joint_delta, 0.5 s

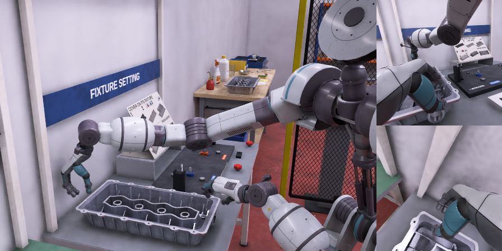R joints 69 41 -28 55 36 -83 35, 837 -581 140, -23 20 -95, 73 -61 -31, 46, tips 22 25 153, 33 91 154, 9 92 154. L joints 31 12 -68 121 6 -46 42, 341 -340 132, -3 -63 -78, -69 58 -44, 45, tips 22 -25 153, 34 -91 154, 9 -91 154. Torso joints 522. Base. Camera 952 761 832, -38 -87 -30, -92 40 1

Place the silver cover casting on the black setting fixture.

R470494501502494525516499t500500500i500500500m500500500 L490492492456491537502499t500500500i500501500m500501500 B500500500
